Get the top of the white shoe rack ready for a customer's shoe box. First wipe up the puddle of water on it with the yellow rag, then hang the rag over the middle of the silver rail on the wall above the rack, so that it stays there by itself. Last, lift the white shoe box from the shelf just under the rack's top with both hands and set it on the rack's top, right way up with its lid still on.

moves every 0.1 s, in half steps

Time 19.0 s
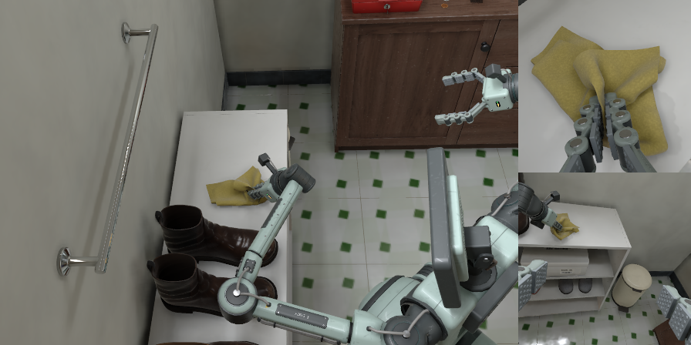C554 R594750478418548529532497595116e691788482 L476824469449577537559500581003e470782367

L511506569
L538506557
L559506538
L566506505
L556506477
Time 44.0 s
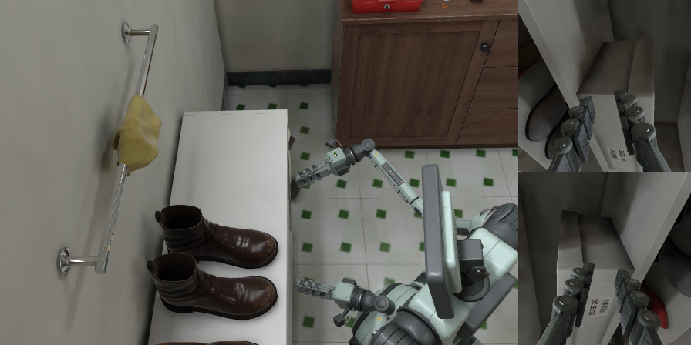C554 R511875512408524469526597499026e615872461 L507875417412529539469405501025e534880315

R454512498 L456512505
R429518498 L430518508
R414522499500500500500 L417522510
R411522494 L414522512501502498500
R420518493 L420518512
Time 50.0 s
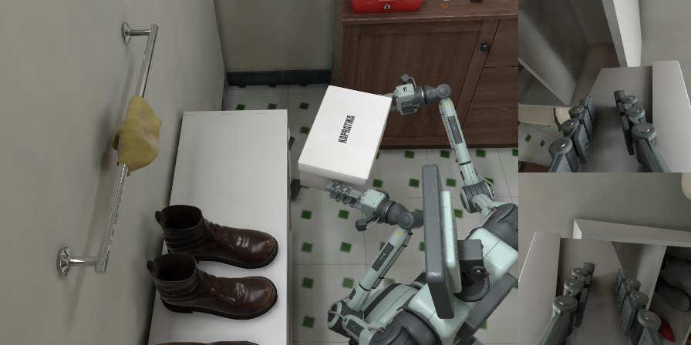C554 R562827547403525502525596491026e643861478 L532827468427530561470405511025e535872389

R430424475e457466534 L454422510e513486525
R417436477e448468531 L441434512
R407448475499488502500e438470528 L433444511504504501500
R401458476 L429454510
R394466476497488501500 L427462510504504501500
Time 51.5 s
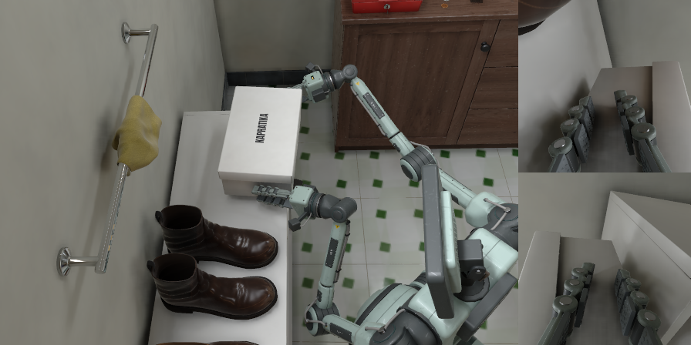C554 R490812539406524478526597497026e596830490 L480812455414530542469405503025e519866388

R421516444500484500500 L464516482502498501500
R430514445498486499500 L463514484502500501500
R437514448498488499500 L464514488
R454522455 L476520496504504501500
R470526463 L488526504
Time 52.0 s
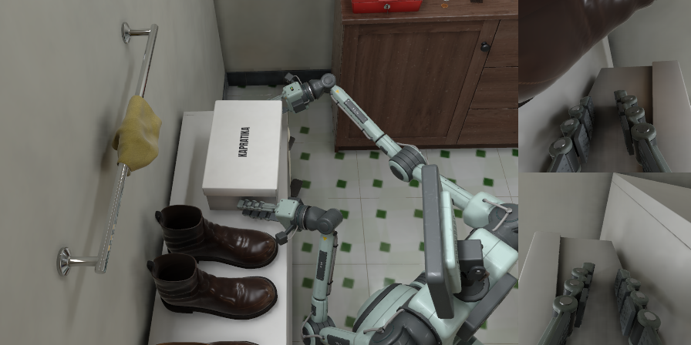C554 R477818533407525474526597498026e587825486 L471817448412529538469405502025e517870380

R484526472 L498524512502506501500
R490520473 L503520516
R492510474 L505510516
L505504516
R491504476
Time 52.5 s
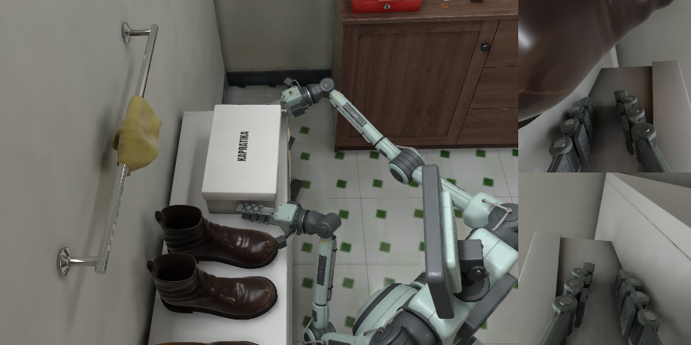C554 R476821532407525474526597498026e587827486 L470821448412529538469405502025e517872376

hold
hold
R490502484 L506502508
R491502495 L505500497
R495500503 L503498491
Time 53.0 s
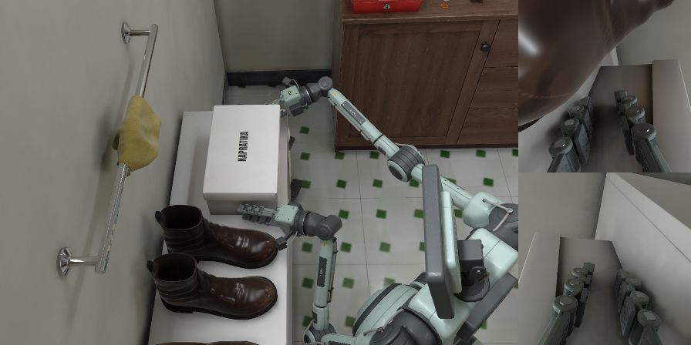C554 R475821533407525471526597498026e586824486 L471821447413529540469405502025e517873375

R503498509500496500500 L504498487
R517494512 L519496487502502501500
R528492509 L535494489501504504500
R540488507e520528504 L551494492500506506500
R550484508 L562494491499506508500
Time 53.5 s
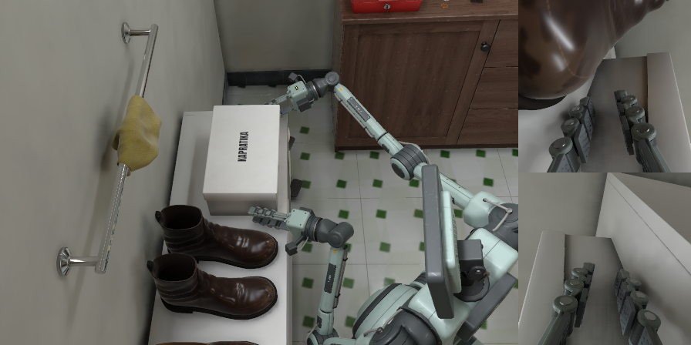C554 R482818535408525471526597499026e588824487 L480819444414526544473404502025e519874373

R559482507 L568496493499506508500
R564482504 L570504494500506506500e549520499
R572482505 L568514493501504504500e561526493
R580480506 L566522492501502504500e562524485
R583478504 L565526494499502504500e569526476
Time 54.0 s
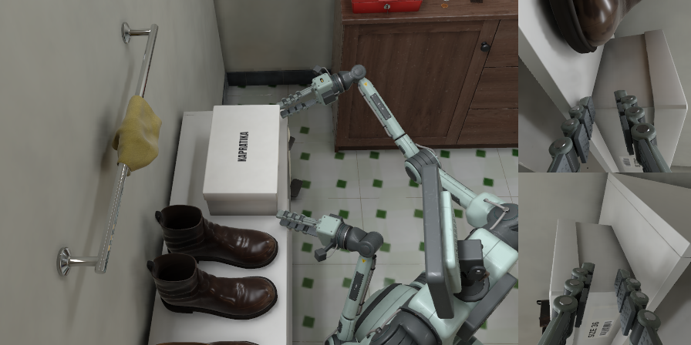C554 R502813537408525471526597499026e600834490 L499823442414521547478402503025e531880370

R583478504 L565528494499502502500e559522473
R571482502 L554526495499502502500e535514476
R551488500 L537520496
R527494501 L520512498
hold
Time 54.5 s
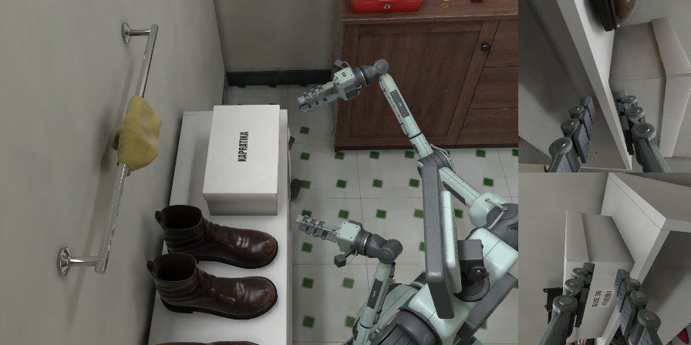C554 R517809537408525471526597499026e610838492 L510828441415520548480402504025e541884365

hold
L500500500
hold
R500500500
hold
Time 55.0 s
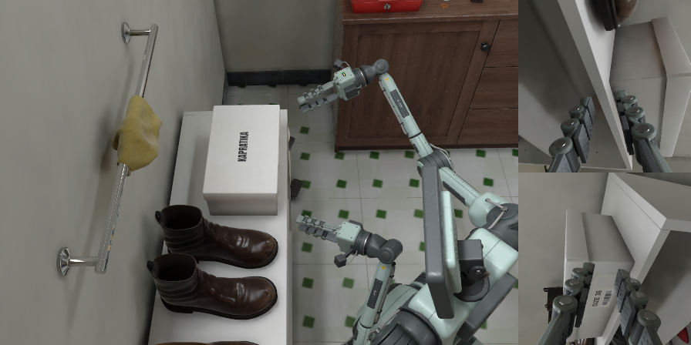C554 R516810537408524470526597499026e610838492 L510828441415520548480402504025e541884365

R500500500
hold
hold
R500500500500500500540 L500500500500500500540
R500500500500500500540 L500500500500500500540
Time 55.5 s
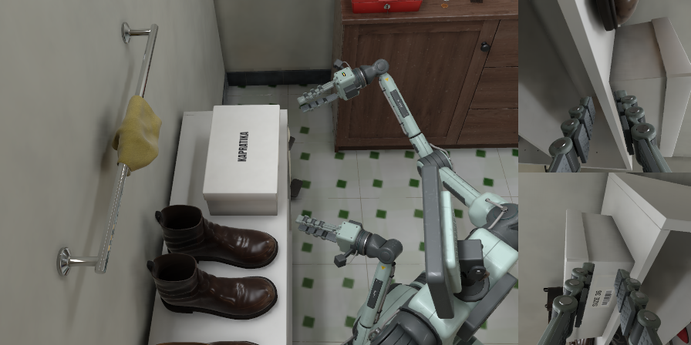C554 R516810537408524470526597499026e610838492 L510828441415520548480402504026e541884365

R500500500500500500540 L500500500500500500540
R500500500500500500540 L500500500500500500540
R500500500500500500540 L500500500500500500531
R500500500500500500532
hold
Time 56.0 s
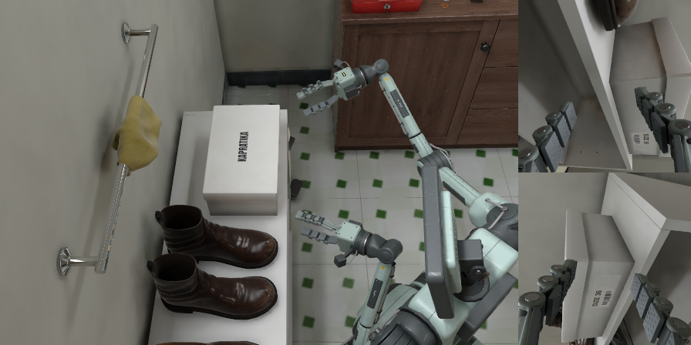C554 R516810537408524470526597499070e610838492 L510828441415520548480402504069e541884365

hold
hold
hold
hold
hold
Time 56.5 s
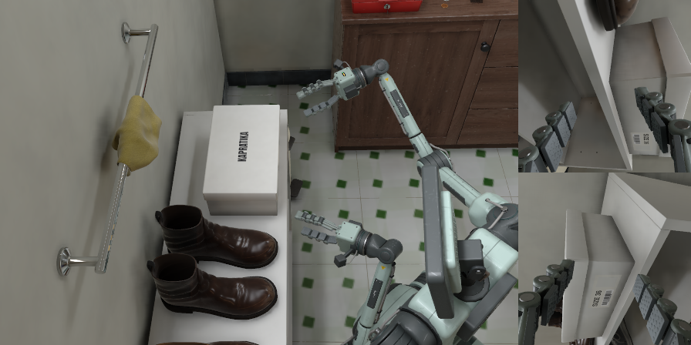C554 R516810537408525470526597499070e610838492 L510828441415520548480402504069e541884365

hold
hold
hold
hold
hold
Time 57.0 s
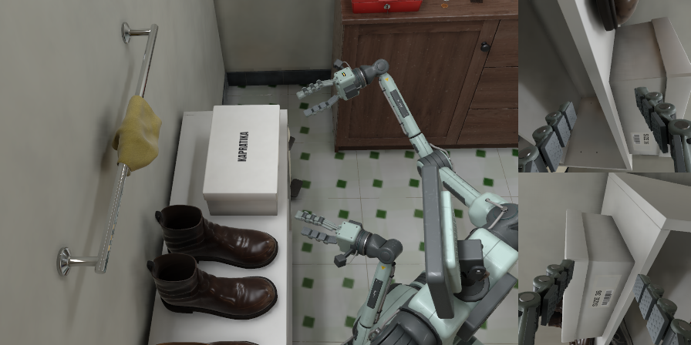C554 R516810537408525470526597499070e610838492 L510828441415520548480402504069e541884365

hold
hold
hold
hold
hold
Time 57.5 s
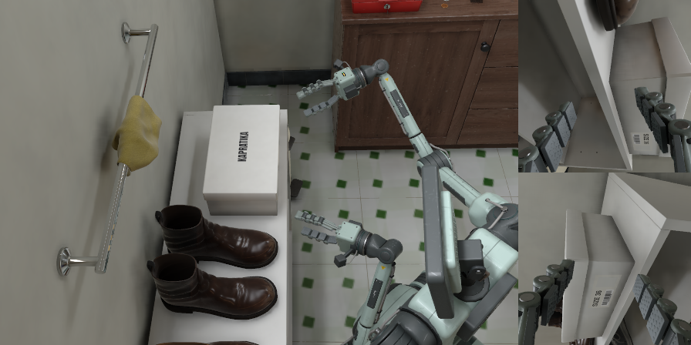C554 R516810537408524470526597499070e610838492 L510828441415520548480402504069e541884365

done
